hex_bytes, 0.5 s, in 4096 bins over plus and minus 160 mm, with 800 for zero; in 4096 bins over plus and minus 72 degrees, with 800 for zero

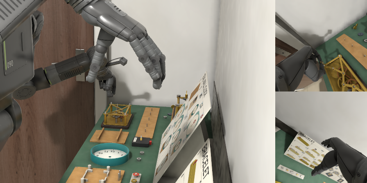R -20 186 714, 0 100 0, 99 0 -13, 96, tips 15 -12 123, 21 106 124, 4 106 125, -13 107 122, -28 104 102. L -97 533 1710, 12 99 -2, -16 0 -99, 3, tips 18 -34 106, 18 -59 108, 7 -45 64, -10 -41 58, -22 -42 52. Base. Camera 621, 1 28 96, 100 -2 0

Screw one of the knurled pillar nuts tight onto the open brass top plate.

8008008008008008000008008008008008008008008008008008008008008008007C97F58267FF803808FFF800800800800800800800800800800800800800800800800800800
